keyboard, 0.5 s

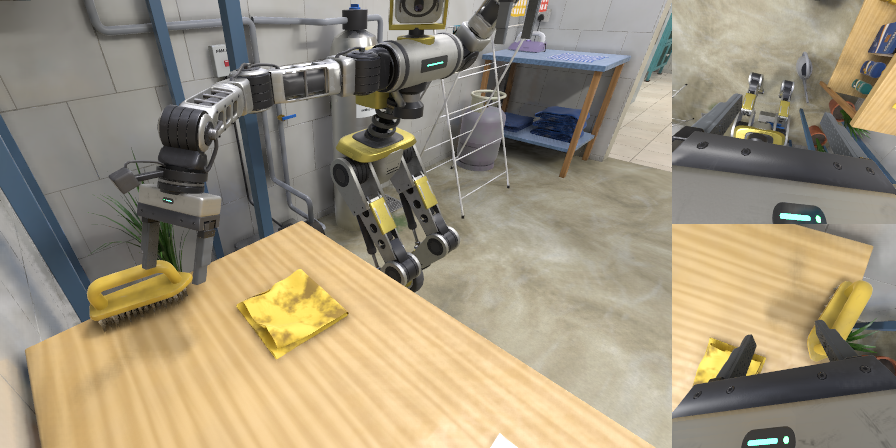R -258 347 423, -19 90 -38, -94 -5 35, 84. L 378 86 859, 0 100 0, -75 0 -66, 110. Camera 459, -2 54 84, 100 3 0

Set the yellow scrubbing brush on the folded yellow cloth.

R> a38 r4 w12 k2 e21
